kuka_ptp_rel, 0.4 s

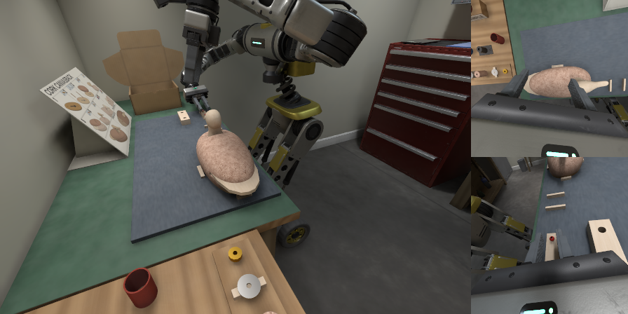R joints 46 67 -70 114 -53 51 -80, 332 -117 858, -13 86 -50, 99 14 0, 26. L joints 102 65 -72 108 -93 105 20, 446 323 1090, 33 8 -94, -33 -92 -20, 80. Torso joints 363. Base. Camera 544 848 1197, -29 -79 -54, -92 38 -6

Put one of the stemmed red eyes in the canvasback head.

R: PTP_REL {A1 -0.32, A2 -0.43, A3 -0.17, A4 -0.39, A5 -0.10, A6 -0.16, A7 -0.36}
